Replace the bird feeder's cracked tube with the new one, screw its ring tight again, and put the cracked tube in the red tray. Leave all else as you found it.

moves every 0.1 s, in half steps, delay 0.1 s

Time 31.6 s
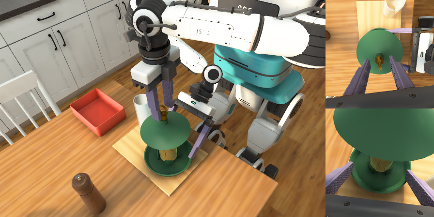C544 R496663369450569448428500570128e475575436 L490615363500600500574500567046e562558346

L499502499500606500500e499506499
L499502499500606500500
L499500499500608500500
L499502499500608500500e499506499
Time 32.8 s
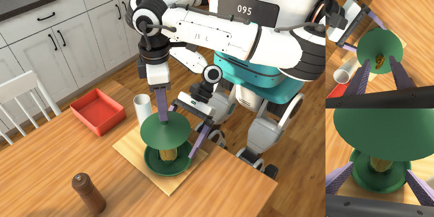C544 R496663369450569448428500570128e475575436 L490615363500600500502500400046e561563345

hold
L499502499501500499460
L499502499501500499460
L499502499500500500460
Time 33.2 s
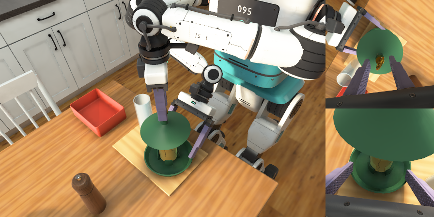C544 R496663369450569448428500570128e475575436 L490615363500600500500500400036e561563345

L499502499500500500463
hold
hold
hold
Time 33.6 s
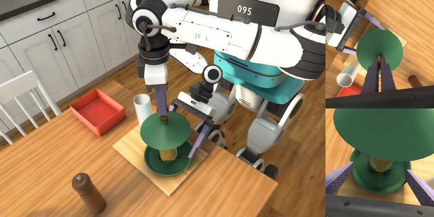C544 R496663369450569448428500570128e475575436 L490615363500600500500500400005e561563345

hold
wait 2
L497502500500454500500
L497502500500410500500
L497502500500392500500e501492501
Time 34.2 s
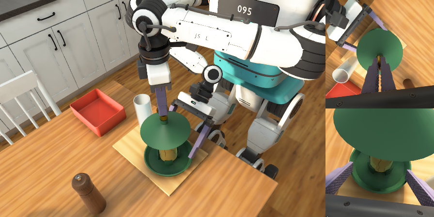C544 R496663369450569448428500570128e475575436 L490615363500600500532500405005e561563345

L497502500500390500500
L497502500500390500500
L499502499500392500500e501490501
L499502499500392500500
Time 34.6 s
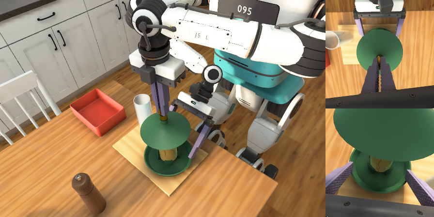C544 R496663369450569448428500570128e475575436 L490615363500600500591500458005e561561345

L499502499500390500500
L499502499500390500500e504488501
L499502499500392500500
L499502499500392500500
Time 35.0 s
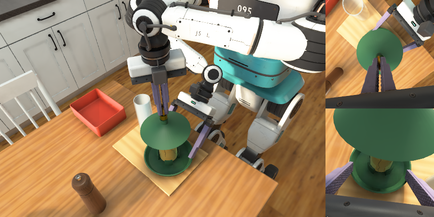C544 R496663369450569448428500570128e475575436 L490615363500600500593500537005e562559345

L499502499500392500500
L500502500500392500500e503486503
L500502500500392500500
L500502500500392500500
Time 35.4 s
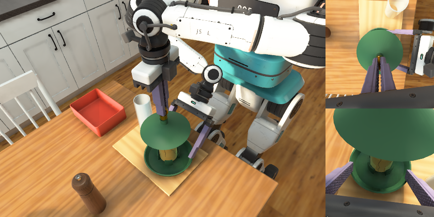C544 R496663369450569448428500570128e475575436 L490615363500600500536500593005e562557346

L500502500500392500500
L500502500500392500500e502486504
L500502500500392500500
L500502500500392500500
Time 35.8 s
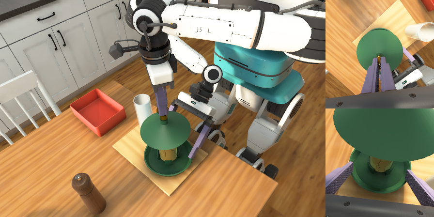C544 R496663369450569448428500570128e475575436 L490615363500600500457500590005e563554346

L500502500500394500500e502486504
L499502501500394500500
L499502501500392500500e502484507
L499502501500392500500
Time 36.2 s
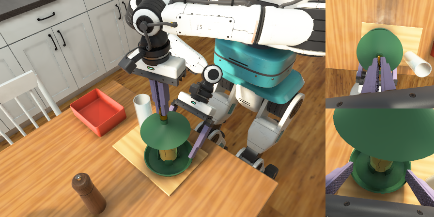C544 R496663369450569448428500570128e475575436 L490615363500600500405500532005e563551347

L499502501500392500500
L499502501500392500500e503484508
L499502501500392500500
L499502501500392500500
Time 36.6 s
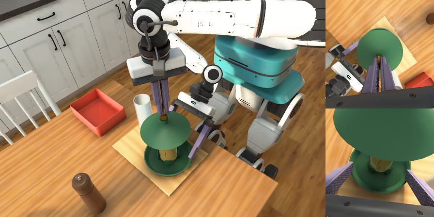C544 R496663369450569448428500570128e475575436 L490615363500600500412500453005e563548349

L499502501500400500540e503482508
L499502501500438500540
L499502501500478500540
L497502500500496500540
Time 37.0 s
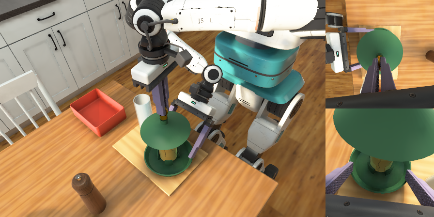C544 R496663369450569448428500570128e475575436 L490615363500600500444500417022e564546350

L497500497500500500525
hold
L500502497500508500500
L500502497500540500500
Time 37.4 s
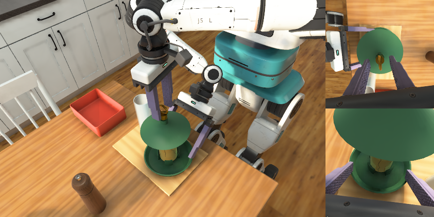C544 R496663369450569448428500570128e475575436 L490615363500600500442500418047e564546350

L499500499500576500500
L499500499500594500500e500512494
L499502499500596500500
L499502499500596500500
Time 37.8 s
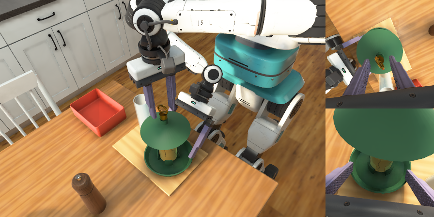C544 R496663369450569448428500570128e475575436 L490615363500600500405500469047e564549349

L499502499501596499500e500512494
L499502499500596500500
L499502499500594500500
L501502499500594500500
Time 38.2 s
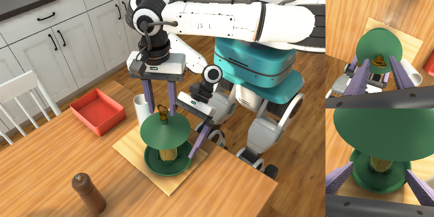C544 R496663369450569448428500570128e475575436 L490615363500600500408500539047e563552347

L499502499500596500500e500508497
L499500499499596499500
L499500499499596499500
L499502499500596500500e497510497
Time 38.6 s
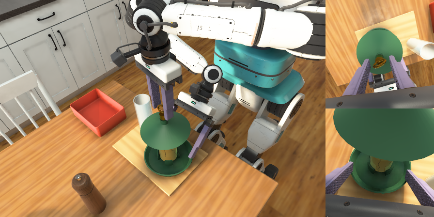C544 R496663369450569448428500570128e475575436 L490615363500600500457500590047e563555346

L499502499500590500500
L499502499500556500500
hold
L499502499500502500500
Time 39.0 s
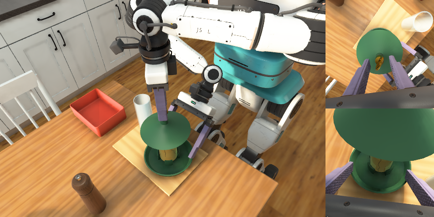C544 R496663369450569448428500570128e475575436 L490615363500600500499500600047e562556346

L499502499500500500460
L499502499500500500460
L499502499500500500460
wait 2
L500502500500500500474
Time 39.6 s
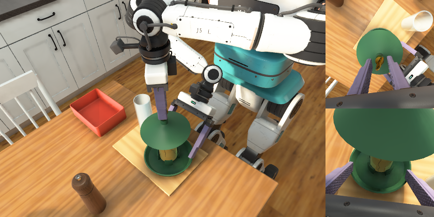C544 R496663369450569448428500570128e475575436 L490615363499600500499500600016e563556346

hold
hold
hold
hold
L500502500501460499500
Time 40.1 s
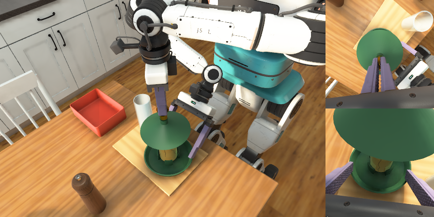C544 R496663369450569448428500570128e475575436 L490615363499600500499500600005e563556346

L500502500501418499500e502488504
L500500500500404500500
L500500500501404499500
L500500500501404499500e500488506
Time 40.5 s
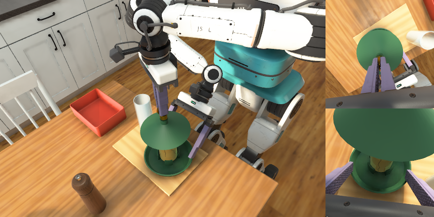C544 R496663369450569448428500570128e475575436 L490615363500600500445500584005e563554346

L499500501500404500500
L499500501501402499500
L499500501501402499500e501486508
L499500501500404500500
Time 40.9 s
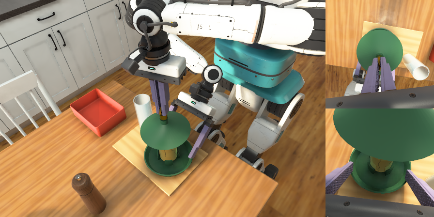C544 R496663369450569448428500570128e475575436 L490615363500600499403500525005e563551348

L499498501501404501500
L499498501501404501500
L499498501500404500500e503484508
L499498501501402501500
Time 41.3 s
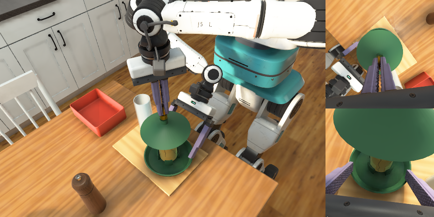C544 R496663369450569448428500570128e475575436 L490615363500600499411500455005e563548349

L499498501501410501500
L497496500500444500500
L497494500500480500500e500492506
L497494500
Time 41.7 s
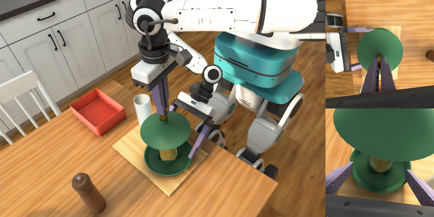C544 R496663369450569448428500570128e475575436 L490614363500600499445500416005e564546350

L499494499
hold
hold
hold
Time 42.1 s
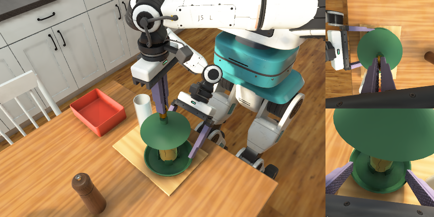C544 R496663369450569448428500570128e475575436 L490613363500600500445500416005e564546350

hold
hold
hold
L498502496
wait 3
L500492500
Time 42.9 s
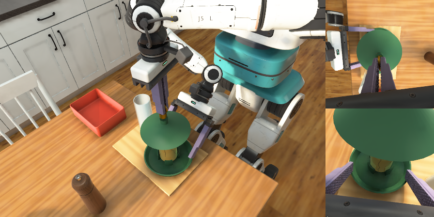C544 R496663369450569448428500570128e475575436 L490613363500600500445500416005e564546350

L501484499
L514480491500502500500
L530482481501504499500
L552494469501506499500e552486466
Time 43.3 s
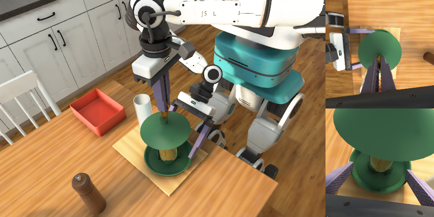C544 R496663369450569448428500570128e475575436 L493609361500600499444500417005e567544348

L570508458500506500500e571488453
L581518451500506500500e582496447
L583520451501504499500e583504451
L583524451501504499500e581510457
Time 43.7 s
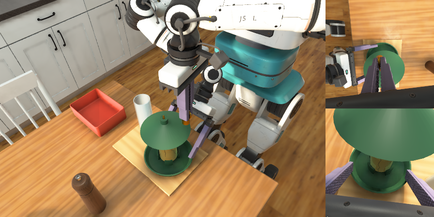C544 R496663369450569448428500570128e475575436 L510612351499600499441499420005e584543337

L579528453501504499500e576514463
L564542461500506497500e562520469
L548560470500506497500e544526475
L533580478500506497500e526532480
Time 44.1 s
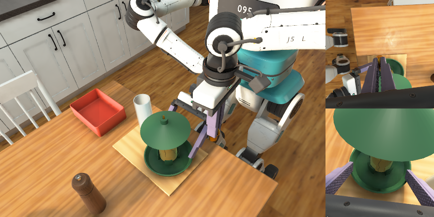C544 R496663369450569448428500570128e475575436 L524621343500600500437500422005e598547330

L522592485e513536482
L515598489500504500500e507540483
L514600491500506500500e503540484
L515598489500506500500e502542486
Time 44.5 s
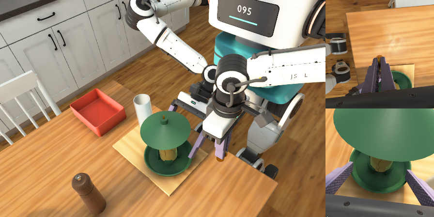C544 R496663369450569448428500570128e475575436 L529642340500600500434500424005e600556326

L515596489500504500500e501542487
L514588491501504501500e498538490
L510576495
L505558497500502500500
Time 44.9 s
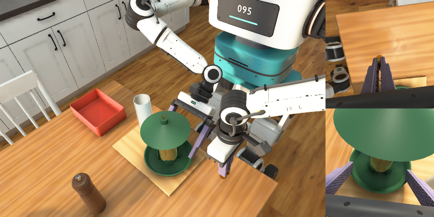C544 R496663369450569448428500570128e475575436 L532661339500600500432500426005e599564324

L503542497
L500526497
L499516499499500501540
hold
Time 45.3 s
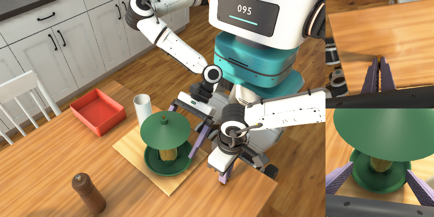C544 R496663369450569448428500570128e475575436 L532668338500600500432500427005e598568324

L499504499
hold
hold
hold
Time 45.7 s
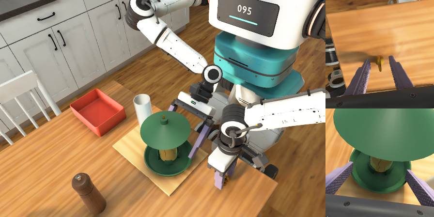C544 R496663369450569448428500570128e475575436 L532668338500600499432499427045e598568324

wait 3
L500488500
L500470500
L497446500
L494426500501500499510e510462506
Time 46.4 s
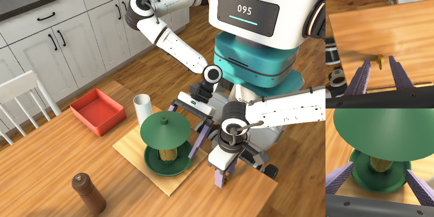C544 R496663369450569448428500570128e475575436 L532663338500600499432499427045e600565324

L490412505e508456509
L484406510e501458511
L477406511e494460513
L471406515e485460516
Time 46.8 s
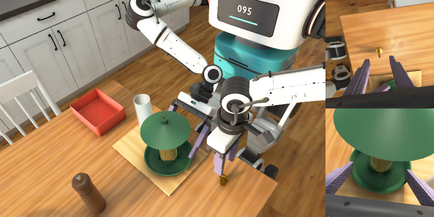C544 R496663369450569448428500570128e475575436 L529644340500600500432500427055e600556326

L473408516e483460519
L470410516e480462520
L462420519e470466522
L453434526
